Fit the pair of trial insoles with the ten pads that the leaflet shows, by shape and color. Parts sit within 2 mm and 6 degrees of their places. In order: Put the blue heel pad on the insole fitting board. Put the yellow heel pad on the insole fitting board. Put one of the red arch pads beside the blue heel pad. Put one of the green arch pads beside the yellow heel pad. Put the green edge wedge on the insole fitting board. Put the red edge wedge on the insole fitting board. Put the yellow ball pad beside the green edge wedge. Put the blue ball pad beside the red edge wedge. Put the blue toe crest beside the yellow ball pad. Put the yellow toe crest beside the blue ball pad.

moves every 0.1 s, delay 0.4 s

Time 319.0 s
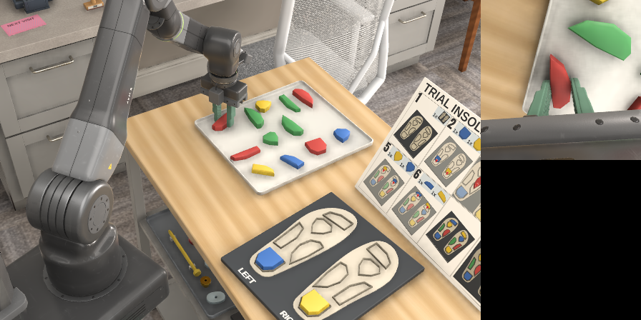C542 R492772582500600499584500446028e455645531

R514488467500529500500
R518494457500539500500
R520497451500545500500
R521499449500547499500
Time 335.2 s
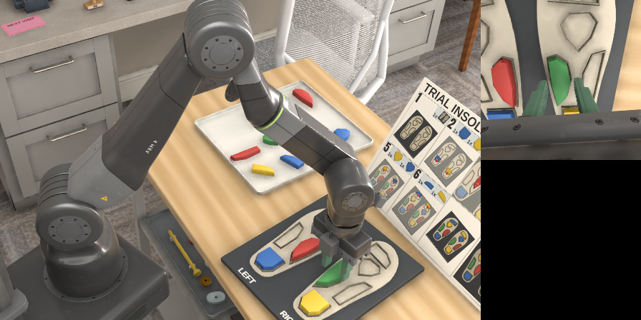C542 R550763458500600500565500424037e491632467

R492499562501521500500
R491499563501521500500
R492500563500521500500
R492500563500521500500
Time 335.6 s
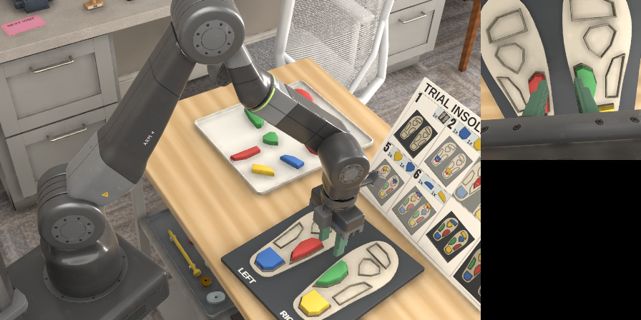C542 R549761473500600499551500414037e488632474

R492499562501521499500
R492499561501521499500
R492499562501521500500
R492499562501522500500
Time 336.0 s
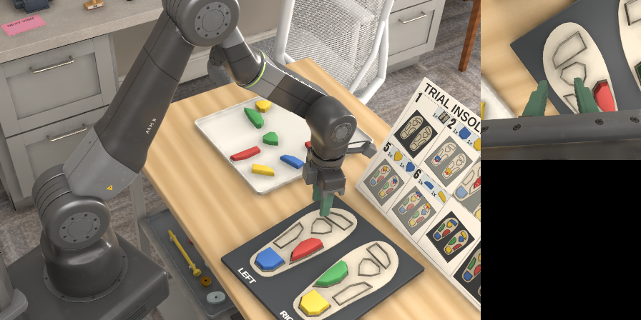C542 R546761504499600499517499401037e484634491

R492500562501522500500
R493500562501521500500
R493499562500521500500
R492499562500521500500
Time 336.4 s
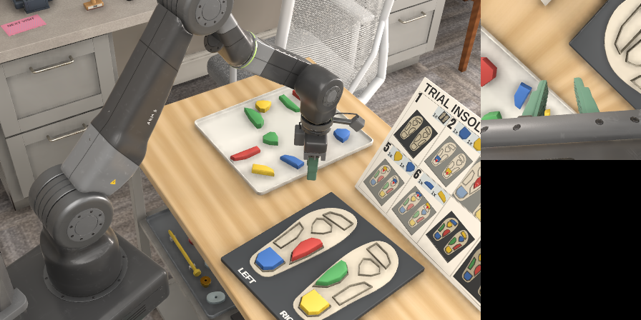C542 R542761532500600499484499401037e481639505

R492500562501521500500
R492500561501521500500
R493500561501521500500
R493502559501520499500
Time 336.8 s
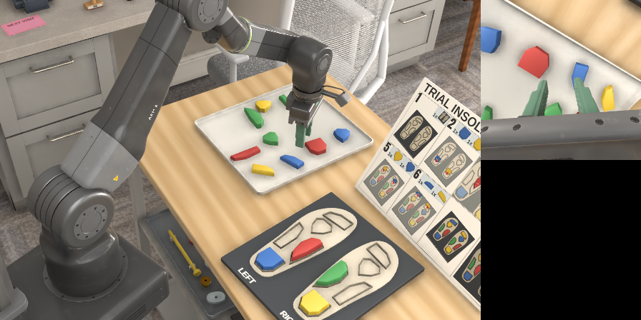C542 R540761560500600499453499412037e479647519

R493506553501518499500
R495508540501514500500
R498506523501508500500
R499503510501504500500
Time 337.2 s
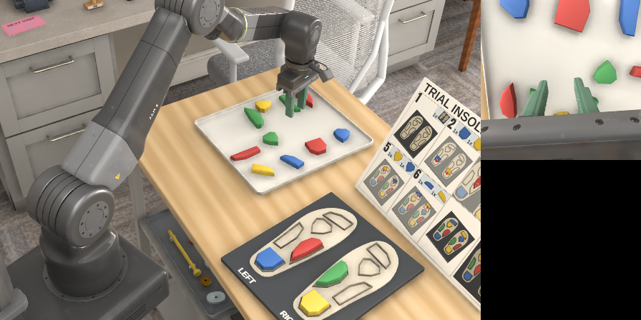C542 R537761587500600499428499431037e477661532

hold
hold
hold
hold
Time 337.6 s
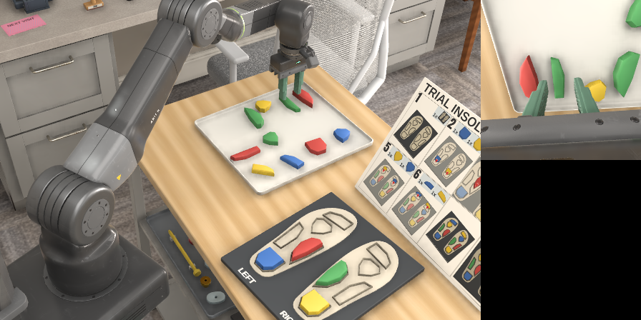C542 R535764602500600499417500444037e477670539

hold
R501499498
hold
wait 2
R500505499500500500495
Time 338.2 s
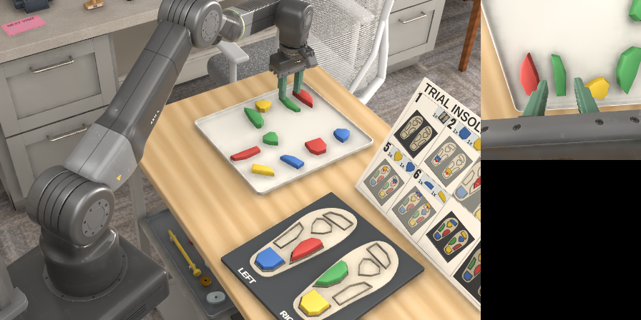C542 R535764603500600500416500445037e477670539

R500510500
R499514500
R499514500
R500511499
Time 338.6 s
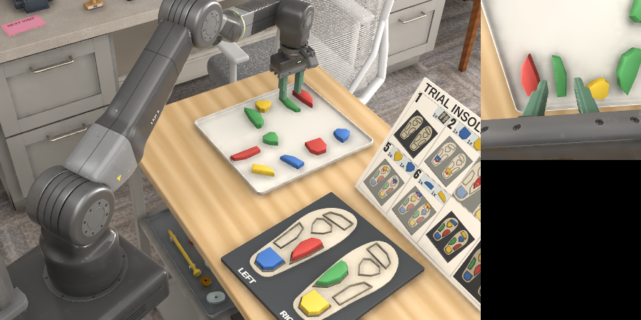C542 R535764602500600500416500445037e477670539

R500507499
hold
R499501499
hold
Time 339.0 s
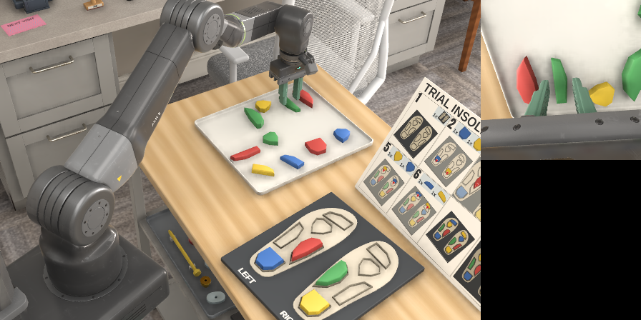C542 R535771603500600500416500445032e478674541

hold
R500499499500500500468
hold
hold
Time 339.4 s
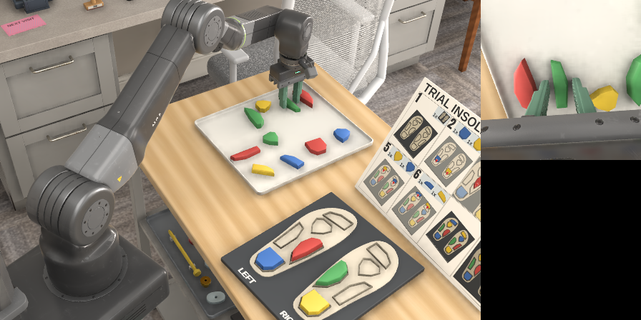C542 R535772603500600500416500445032e478674541

hold
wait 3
R499496499
R499491499
R500481498500499500500
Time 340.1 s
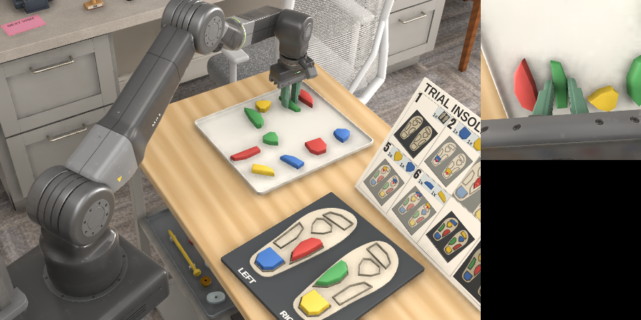C542 R535772603500600500416500445020e478675541

R500474495500498500500
R499476483500493500500
R498483468500487500500
R498490453500481500500
R498495443500476500500
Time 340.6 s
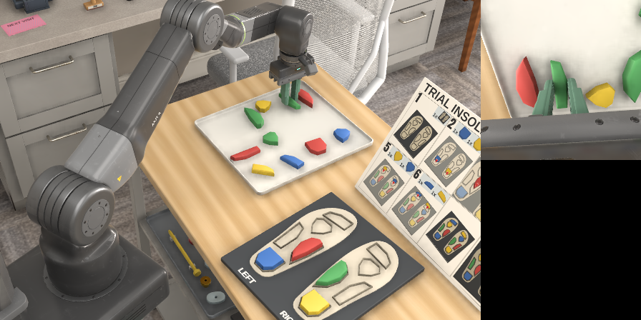C542 R535767602500600500417500445020e477670539

R498498438500474500500
R497499437499474500500
R497500437499473500500
R497499437499473500500
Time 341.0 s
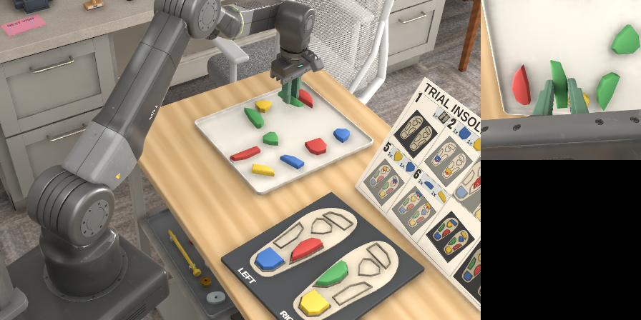C542 R535761586500600500432500427020e476655528

R497499437499473500500
R497499437500473500500
R497499438500473500500
R497499438499474500500
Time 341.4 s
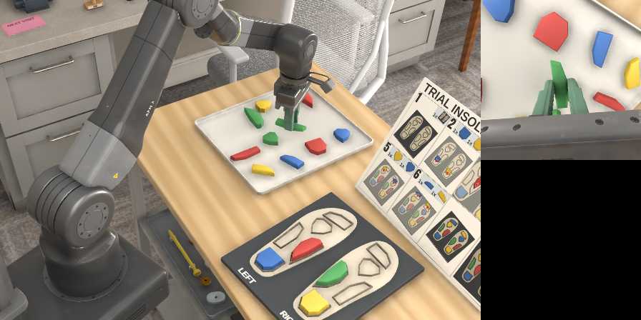C542 R533761559500600500467500406020e476642514

R498499437499474500500
R498499437499473500500
R497499438499473500500
R497499439499473500500
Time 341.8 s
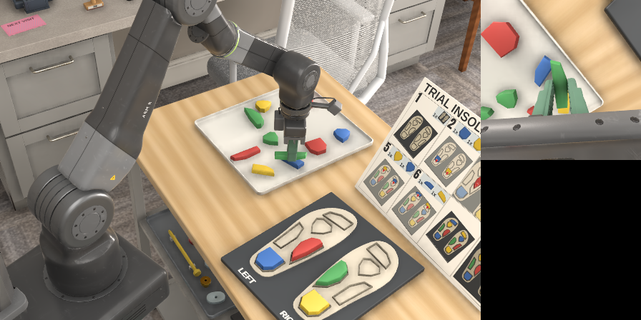C542 R532761532500600501507501400020e476633501

R497500443500475500500
R497501450500479500500
R498504465499485500500
R499507481499492500500
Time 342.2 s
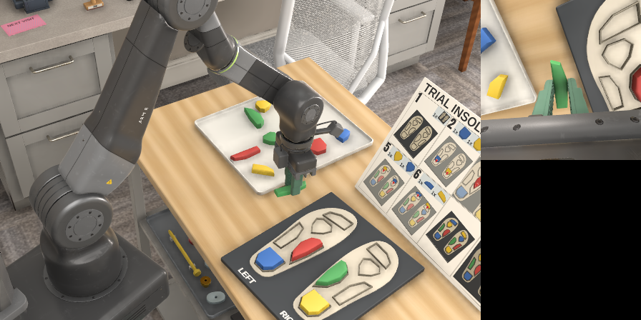C542 R531760504500600500546500411020e477628487

R499507493499497500500
R499504499
hold
hold
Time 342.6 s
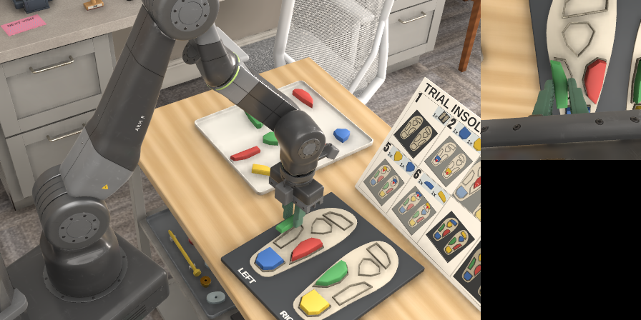C542 R531761486500600501568501426020e478627480

hold
hold
hold
R498500501
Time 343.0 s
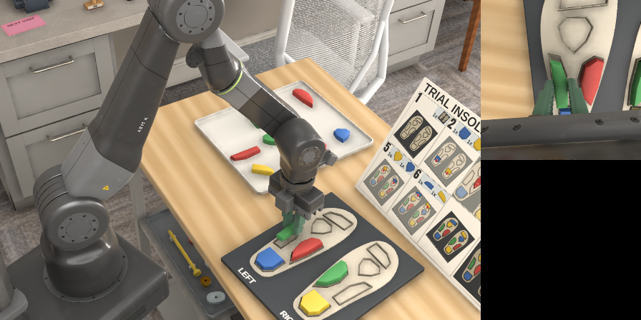C542 R530764484500600500570500428020e480628480

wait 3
R499502500
R499505500
R499507500
R498507500
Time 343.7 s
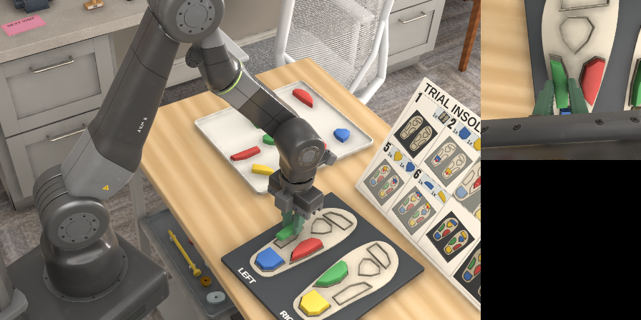C542 R530764485500600500570500428020e480628480

R498506500
R499504500
R499503500
R499502500
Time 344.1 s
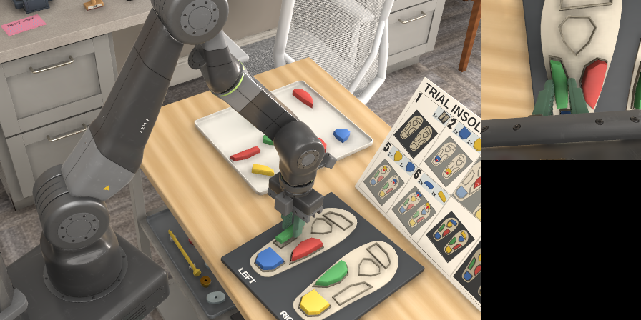C542 R530767485500600500569500428020e482629481

hold
hold
hold
R499499500500500500513
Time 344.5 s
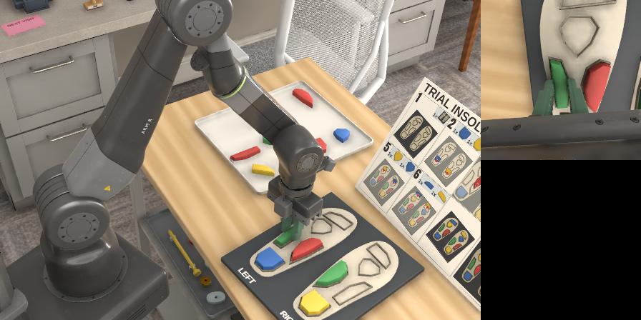C542 R530769485500600500569500428020e483630482

hold
hold
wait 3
R499498499
R499495499
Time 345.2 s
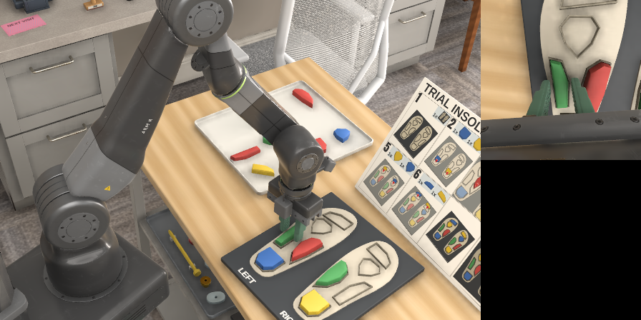C542 R530769485500600500570500428033e483630482

R499489500
R498482501
R496481507500501499500
R493487517500502500500
R488493531500503500500
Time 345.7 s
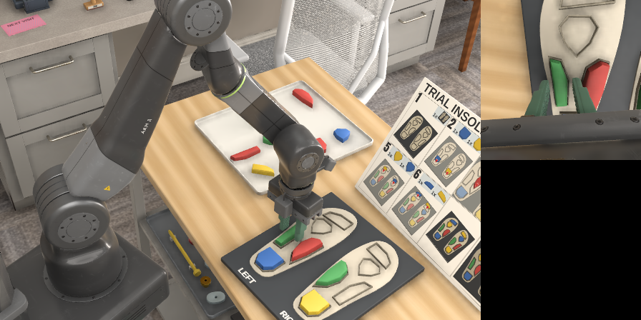C542 R530767485499600500569500428033e483630482

R483497545500504500500
R479499553500505500500
R478500555500506500500
R479500556501506500500
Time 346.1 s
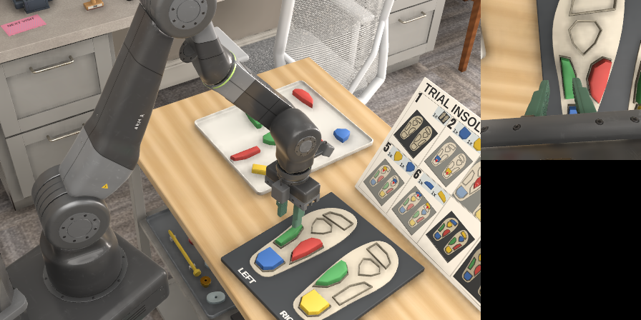C542 R527761492500600500567500426033e475626483

R479499557501505500500
R478500556501505500500
R478500556501506500500
R480503554501506500500
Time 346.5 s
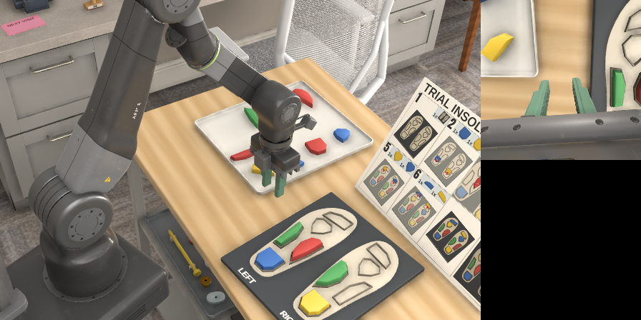C542 R519761516500600499561499421033e469627495

R482507548500505500500
R486508535500503501500
R492506520501502501500
R496503508
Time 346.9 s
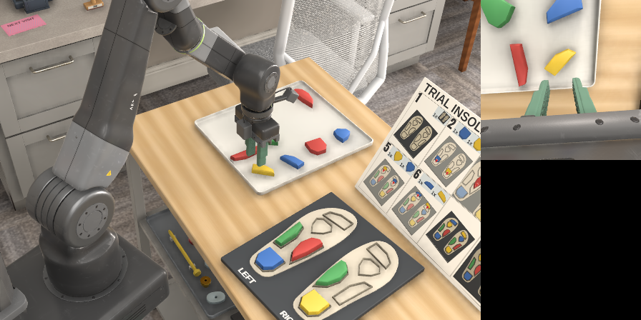C542 R510761541500600499554499416033e463630507

hold
hold
hold
hold
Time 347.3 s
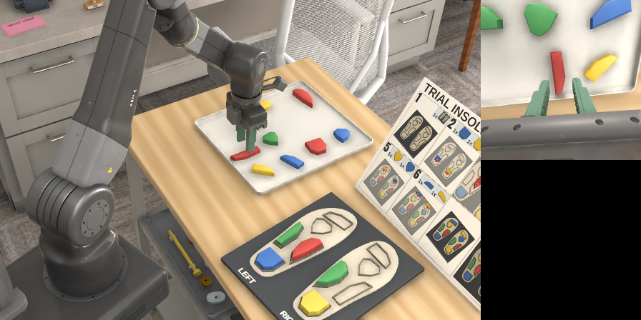C542 R506764552500600499551499414033e462633513

hold
R500499499
R501499499
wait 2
R499500499
R499501499
R499505499
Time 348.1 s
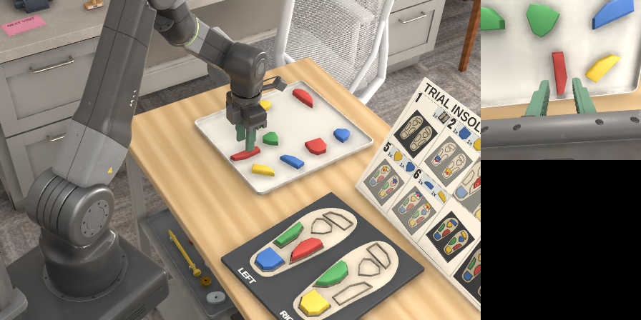C542 R506764552500600500551500414033e462633513

R499510499
R499514500
R500514500
R500511499
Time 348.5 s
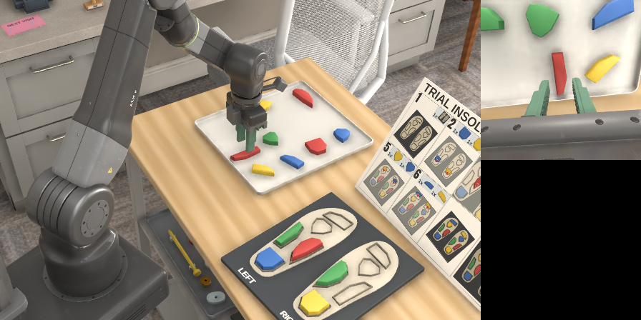C542 R506765552500600500551500414033e462634514

R499508499
R499504499
hold
hold
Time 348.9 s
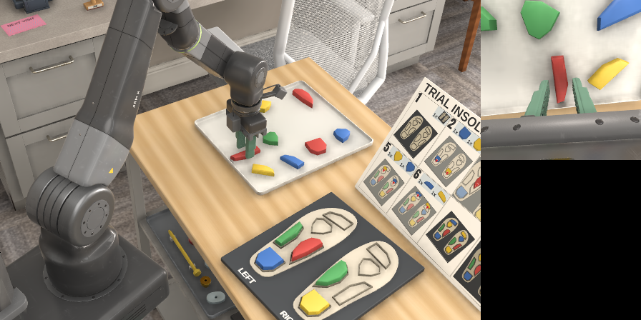C542 R506771552500600500551500414033e464637517

R500499499500500499468
hold
hold
hold
hold
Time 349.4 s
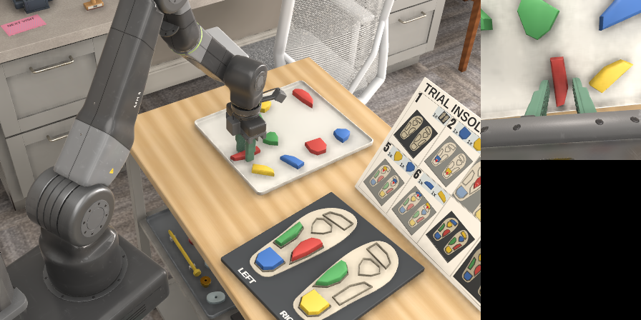C542 R506772552500600500551500414033e465638518

hold
hold
R499496499
R500490499
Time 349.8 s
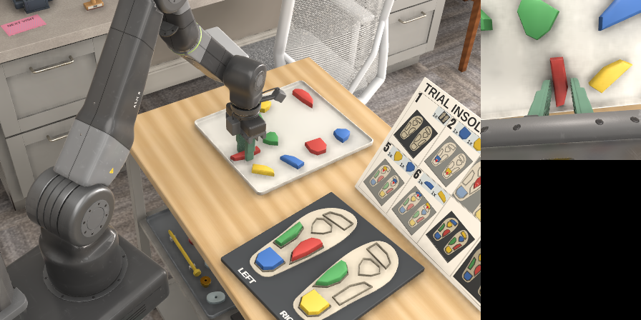C542 R506772552500600500551499414020e464638518

R500481499500501500500
R502476496500503500500
R507477485500512500500
R513483472500523501500
R520490460500534500500
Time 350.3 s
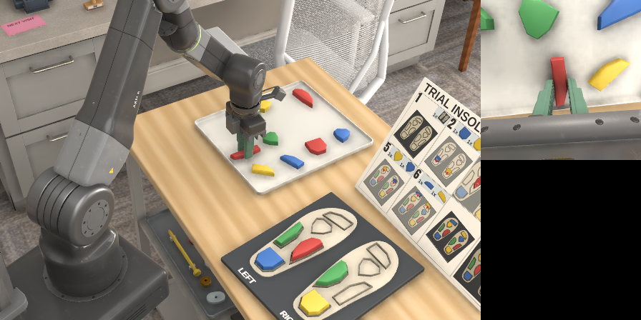C542 R506769552500600500551499414020e463635515

R525496450500542500500
R528499446500546500500
R529500445500547499500
R528500445499547499500
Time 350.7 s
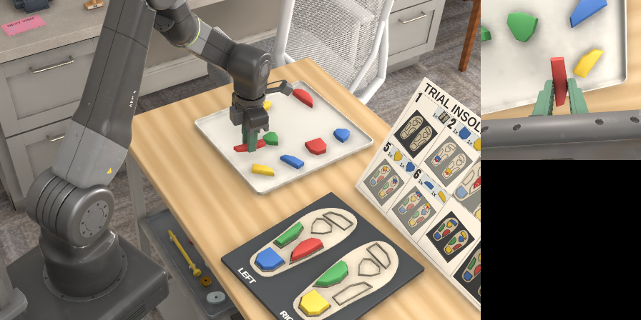C542 R509761545500600500534500406020e463631509

R527499445499548500500
R527499445499548500500
R528500445499547499500
R528500445499547499500
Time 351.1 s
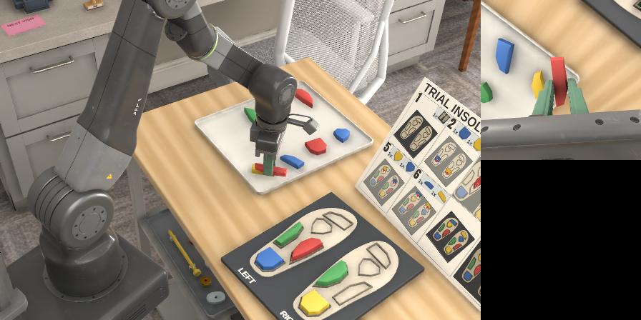C542 R522761520500600500459500409020e472628495

R527499445500547500500
R527499445500547500500
R528500445499547499500
R528499446499547499500
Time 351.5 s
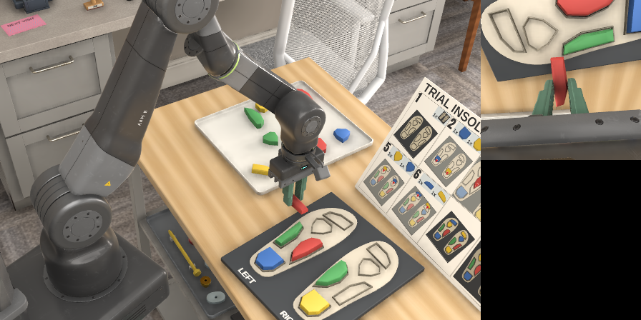C542 R535761496500600500408500460020e480629483

R527499447499547500500
R526500450499543500500
R522501456499537499500
R514504471499526499500
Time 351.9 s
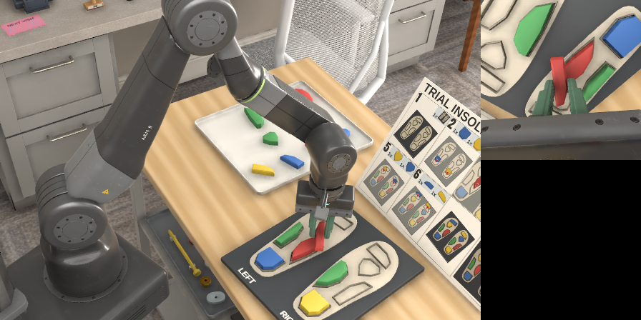C542 R547761471500600500405500531020e489631471

R507507485499514500500
R503506494500506500500
R500504499500501499500
hold
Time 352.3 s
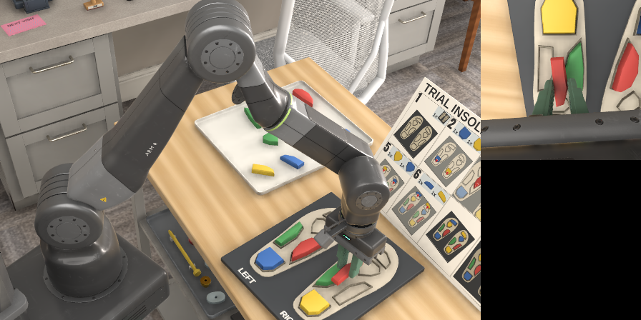C542 R558761451500600500440500580020e495636462

hold
R499499500500500500500
hold
hold
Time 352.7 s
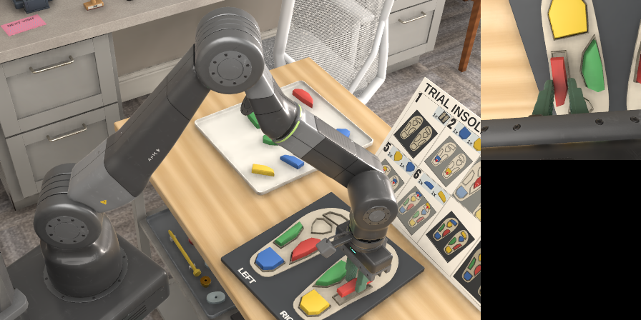C542 R559764448500600500447500585020e497637461

hold
hold
R498499501
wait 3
R499503500
R499506500500499500500
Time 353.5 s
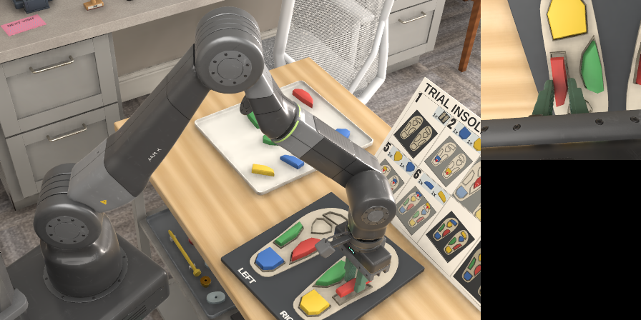C542 R559764449500600500447500585020e497637461

R499507500
R499506500
R499505500
R499504500
R499503500
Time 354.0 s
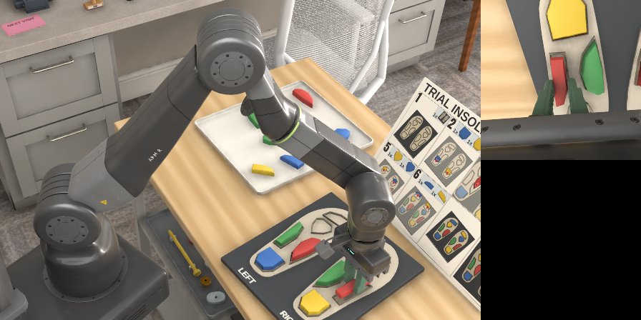C542 R559765449500600500446500584020e498638461

R498502500
hold
hold
R499500500500500500520
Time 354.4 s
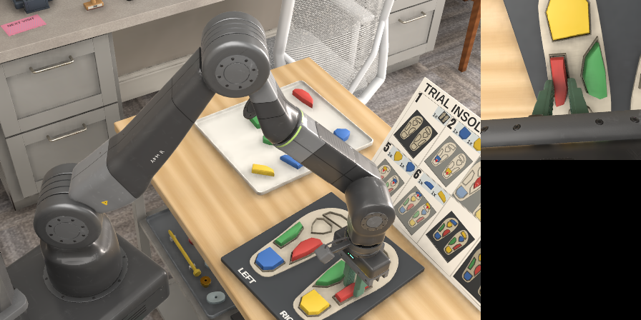C542 R559768449500600500446500584020e500639461

hold
hold
hold
hold
hold
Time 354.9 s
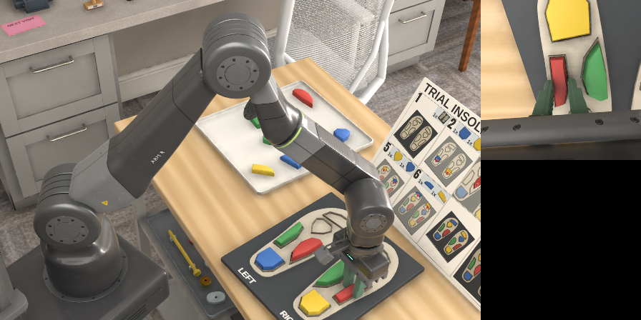C542 R559769449500600500446500584020e500640461

R499498500
R499495500
R499490501
R499483502
R497479506500498500500
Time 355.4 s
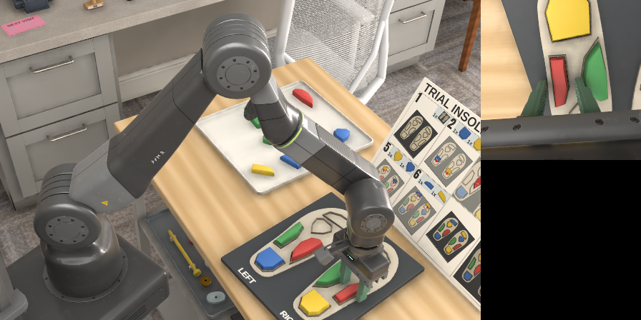C542 R559769449500600500446500584040e500640461

R493484519500494500500
R489493535500490500500
R486497550500486500500
R483499560500483500500
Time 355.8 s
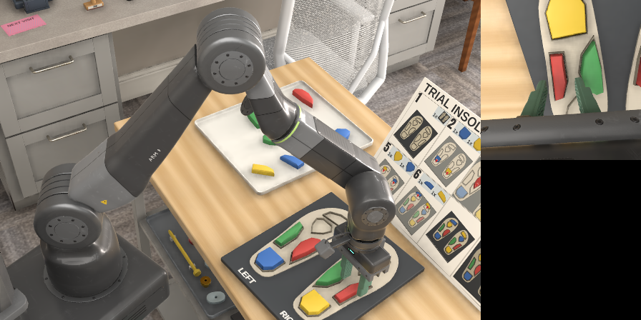C542 R559762450500600500445500583040e496636462

R482499564500482500500
R482499564501482500500
R481499563501482500500
R481499564500481500500
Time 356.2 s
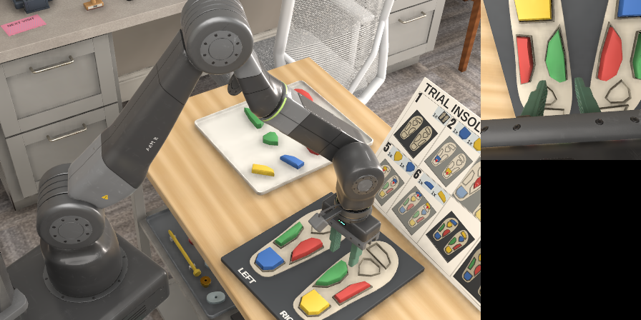C542 R553761470500600499429500571040e491633473

R482499565500481500500
R482500564501482500500
R482500563501482500500
R482499564501482500500
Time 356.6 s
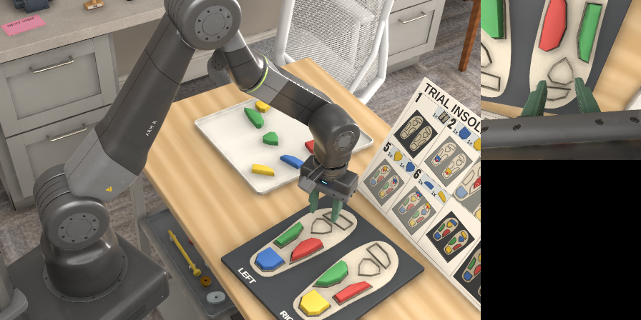C542 R545761499500600499412501548040e485633487

R482499564501482501500
R482499564501481501500
R482499564501481500500
R482500564500482500500
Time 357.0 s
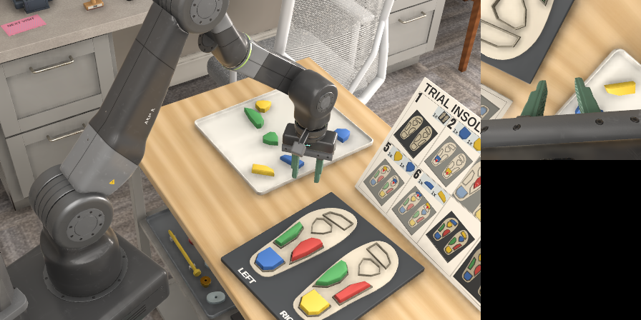C542 R538761527500600499402501522040e479635501

R482500563500482500500
R482500563501482500500
R482499563501482500500
R482500563501482500500
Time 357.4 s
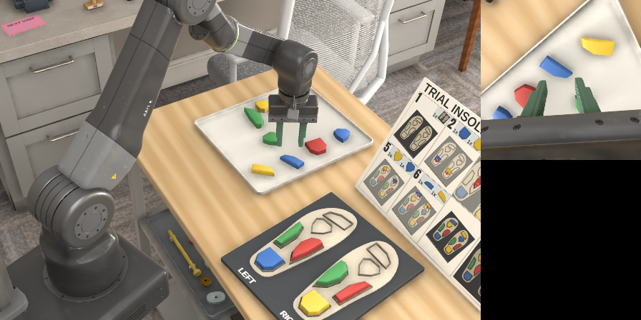C542 R530761556500600499400500493040e474641515

R484504559501483500500
R486508551501485500500
R490507534501490500500
R494505517501495500500
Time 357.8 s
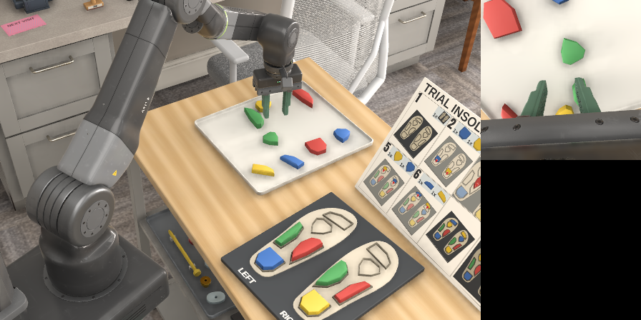C542 R523761584500600499406500466040e469650529

R499502506501498500500
R500500501
R500499499
R500499498500500500500
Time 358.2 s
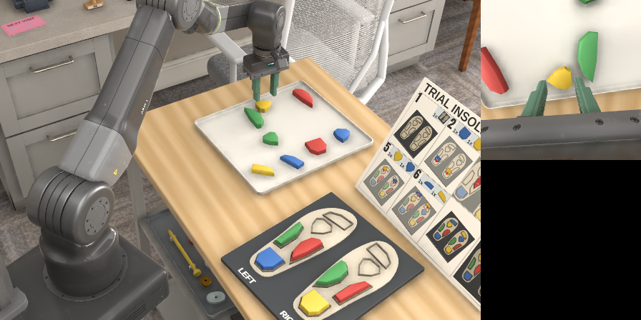C542 R518764600500600500413500451040e467659537

R500500499500500500514
R500502499
R500504499
R501505499
R501505499
